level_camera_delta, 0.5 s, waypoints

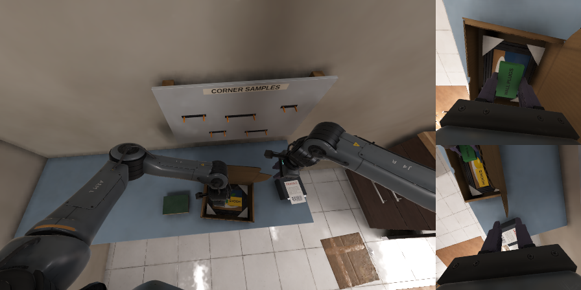R 249 637 195, -9 100 1, 8 0 100, 31. L 15 803 117, 6 100 2, 8 -3 100, 44. Base. Head 15 63. Camera 915, 0 89 45, 100 0 0

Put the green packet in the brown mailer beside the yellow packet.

L501558500503501506497 B500500500 E501500
